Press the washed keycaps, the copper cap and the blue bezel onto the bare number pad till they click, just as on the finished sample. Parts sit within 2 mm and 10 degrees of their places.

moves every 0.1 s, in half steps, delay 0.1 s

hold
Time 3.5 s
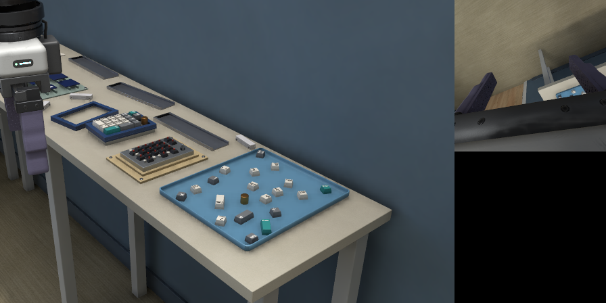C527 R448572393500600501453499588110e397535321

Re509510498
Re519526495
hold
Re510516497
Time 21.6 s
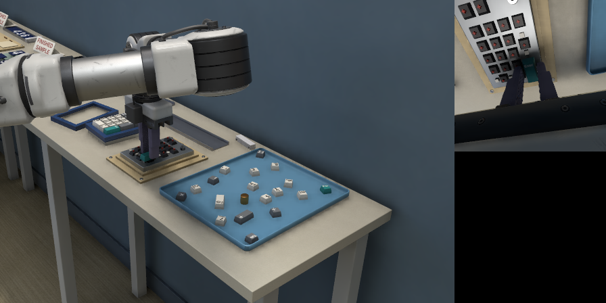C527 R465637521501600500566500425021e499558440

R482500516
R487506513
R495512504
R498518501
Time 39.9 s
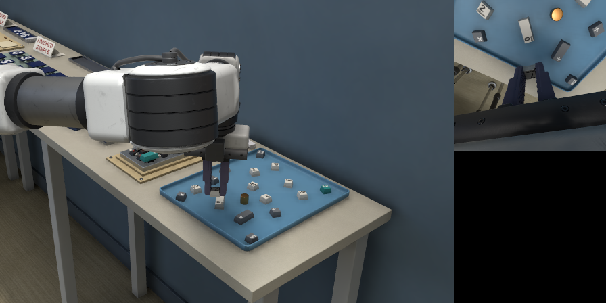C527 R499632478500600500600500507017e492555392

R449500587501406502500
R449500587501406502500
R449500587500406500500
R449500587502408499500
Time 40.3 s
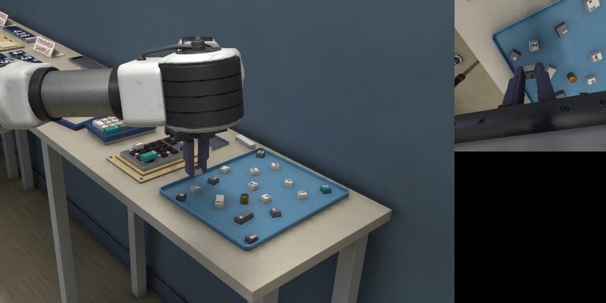C527 R489632496500600500575500566017e498557409

R450500589502408499500
R450498589501406502500
R449498587500406500500
R449500587500406500500
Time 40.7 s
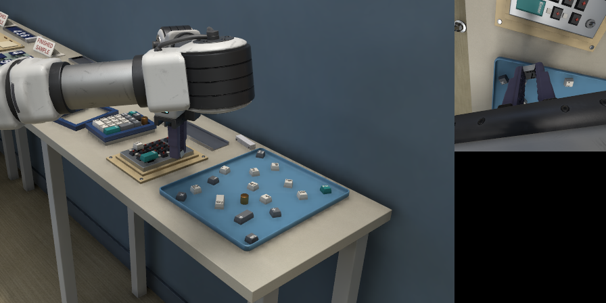C527 R478632514500600500520500598017e500559429

R449504587502408499500
R450510586501410502500
R457516576501420502500
R465518560500436500500
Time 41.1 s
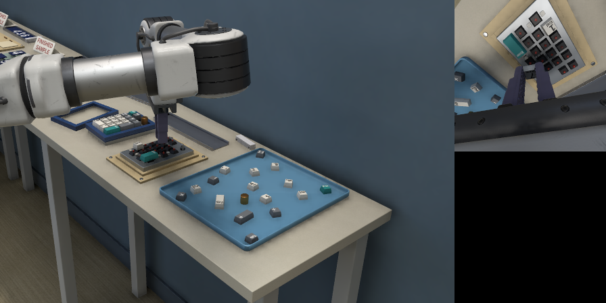C527 R468633531500600500458500591017e498562448

R476514541502456499500
R485508524502474499500
R494506512501488502500
R498502504500496500500
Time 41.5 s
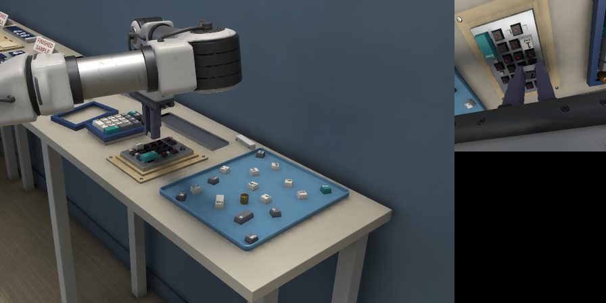C527 R464636538500600500435500576017e497564455

hold
hold
hold
R500504500
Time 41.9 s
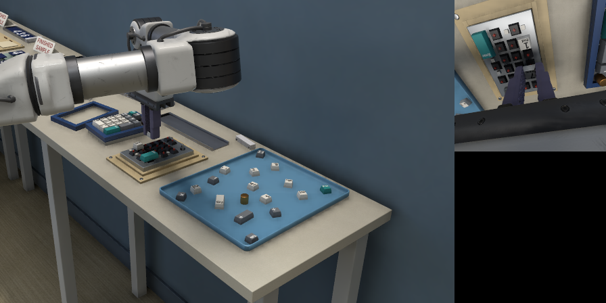C527 R464636539500600500434500575017e497564455

R500508500
R500516500
R500520500
R500516500
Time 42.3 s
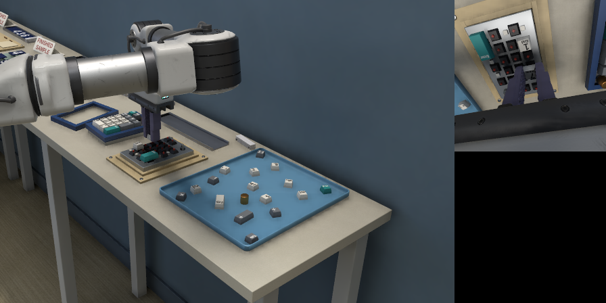C527 R464639539500600500434500575017e497565455

R500508500
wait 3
R500500500500500500510
R500500500500500500504
hold
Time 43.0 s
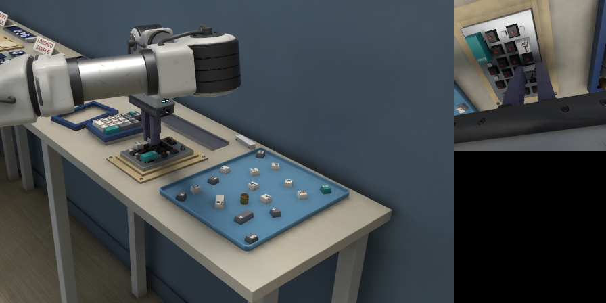C527 R464640539500600500434500575017e497566455

hold
hold
hold
R500494500
R500482500
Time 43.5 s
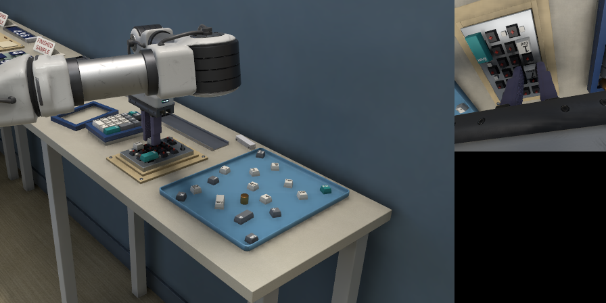C527 R464640539500600500434500575021e497565455

R506480495
R516488488
R518500484
R514506489
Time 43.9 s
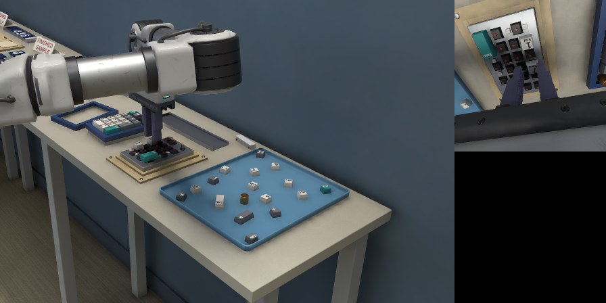C527 R466637537500600500434500575021e498564453

R506512495
R502518499
R500520500
hold
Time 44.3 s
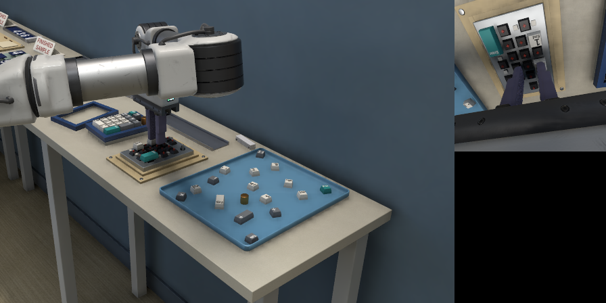C527 R467638536500600501434500575021e498565452

hold
R500496500
R502478499
R514466495500502500500
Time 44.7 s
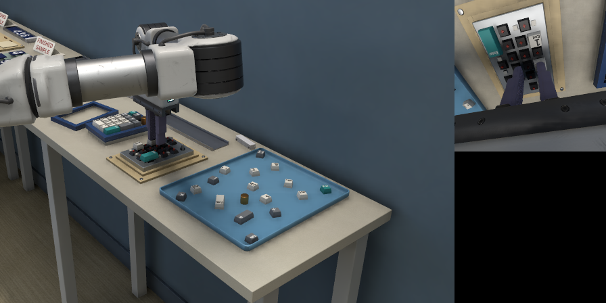C527 R467637536500600500434500575021e498564452

R533468487500506500500e506492472
R566484474500512500500
R594496465498516501500
R612500459498520501500
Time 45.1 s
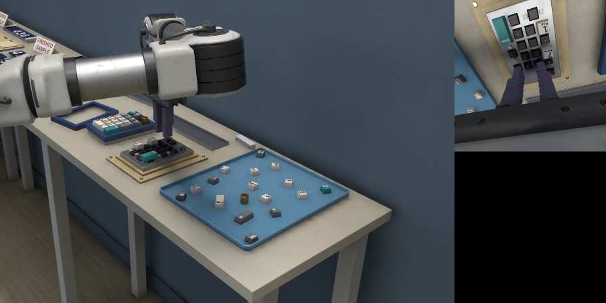C527 R476632533500600501438499579021e499563444

R612500459500520500500
R612502459499520498500
R612504459499520498500
R611514460500520500500
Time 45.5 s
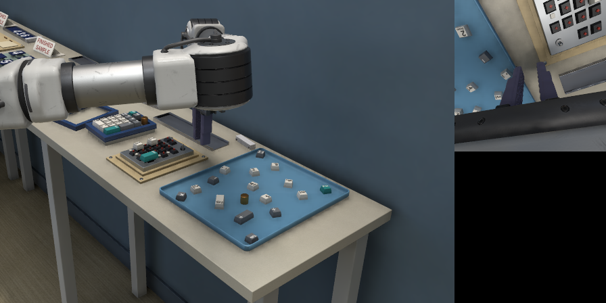C527 R498632524500600500450500587021e501563433

R606526461502518499500
R587534469500516500500
R566534477500512500500
R540526487500508500500
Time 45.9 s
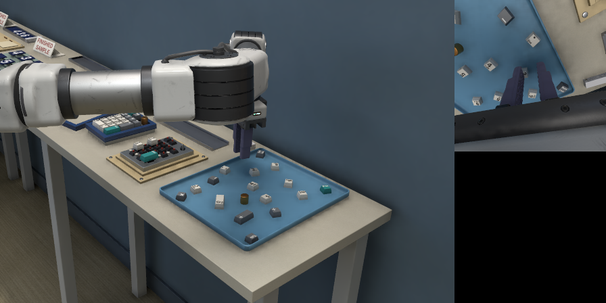C527 R518638517499600500461500592021e501567429

R521516491
R508504497
hold
R500500500
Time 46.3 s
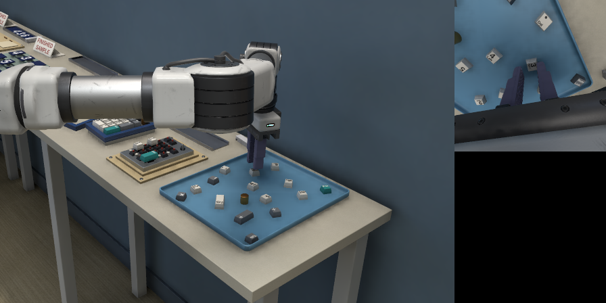C527 R522640515499600500463499593021e501568428

R500500500
hold
R500506503499504498500
R499520506500508497500
R498528507500508497500
R498528501
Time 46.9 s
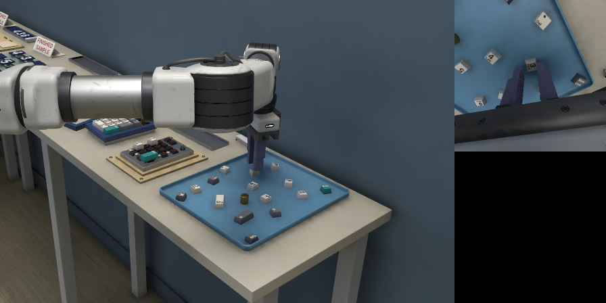C527 R522643516500600500466500594021e501569429

R498520501
R500512500
hold
hold
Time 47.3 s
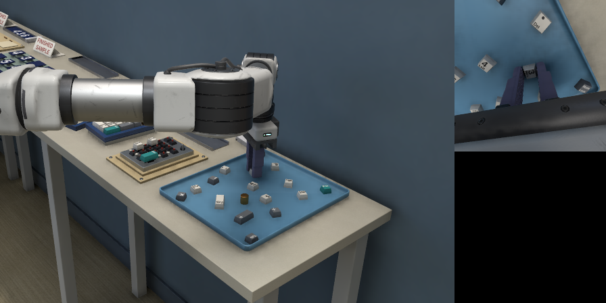C527 R522646516501600500467500594021e501571429

hold
R500500500500500500493
hold
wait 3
R500502500
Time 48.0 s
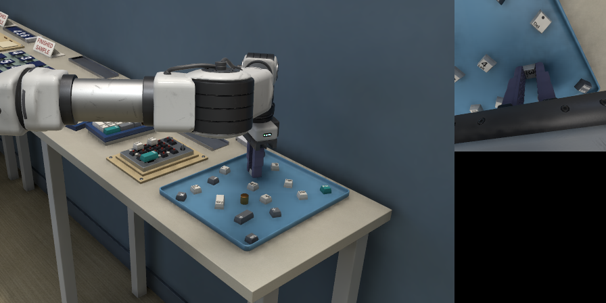C527 R522646516501600500467500594017e501570429

R500490500
R500470500500500500496
R493448500500506500500
R477436503500514500500
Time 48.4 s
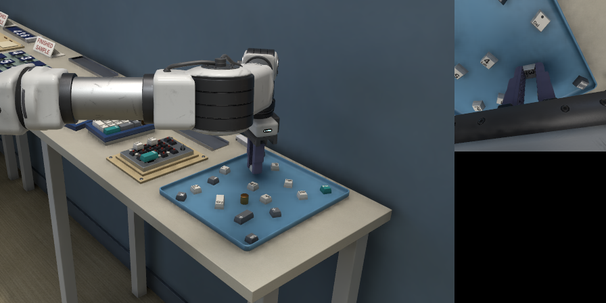C527 R521641516501600500468500595017e501568429

R448442507498530501500
R413462514498550501500
R388482518498564501500
R381494519500568500500
